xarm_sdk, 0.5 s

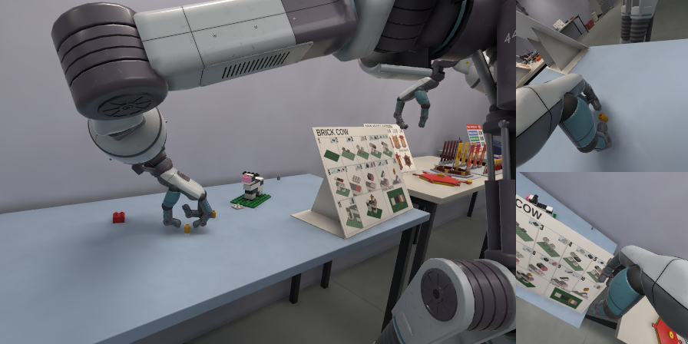R 594 -178 338, -17 -14 -98, 78 59 -22, 45, tips 21 26 153, 30 90 155, 5 91 154. L 279 592 15, 0 -1 -100, -11 99 -1, 16, tips 24 -32 133, 26 -83 135, 8 -55 93. Base. Camera -554 477 394, 97 -8 -24, -6 -99 9
right.set_servo_cartesian([593.6, -177.8, 337.6, -167.5, 0.5, 127.2])
right.set_gripper_position(318)
right.move_thumb(21.0, 25.6, 153.3)
right.move_index(30.1, 90.3, 154.5)
right.move_middle(5.5, 90.6, 154.3)
left.set_servo_cartesian([279.4, 592.5, 15.4, -179.4, 0.0, -173.6])
left.set_gripper_position(115)
left.move_thumb(24.2, -32.5, 133.4)
left.move_index(25.9, -83.5, 135.1)
left.move_middle(8.2, -54.5, 93.0)
base.move(0.0, 0.0, 0.0)

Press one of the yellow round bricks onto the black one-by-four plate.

right.set_servo_cartesian([593.6, -178.1, 337.2, -167.5, 0.5, 127.2])
right.set_gripper_position(319)
right.move_thumb(21.3, 26.0, 153.3)
right.move_index(30.0, 90.1, 155.0)
right.move_middle(5.5, 90.5, 154.2)
left.set_servo_cartesian([279.5, 592.5, 7.0, -179.5, 0.1, -173.6])
left.set_gripper_position(50)
left.move_thumb(24.3, -37.5, 133.4)
left.move_index(27.0, -74.1, 135.2)
left.move_middle(8.2, -54.5, 93.1)
base.move(0.1, 0.0, 0.0)
